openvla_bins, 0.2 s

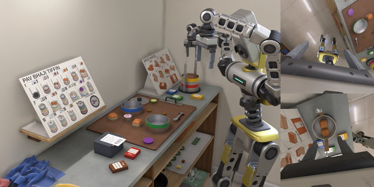R 390 -286 2368, 7 91 41, 82 18 -55, 61. L 295 -144 1441, 0 92 38, -30 -37 88, 110. Base. Camera 928, 0 -92 -38

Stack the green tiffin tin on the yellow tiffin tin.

114 139 95 127 111 123 70 128 128 128 128 128 128 255 128 128 128
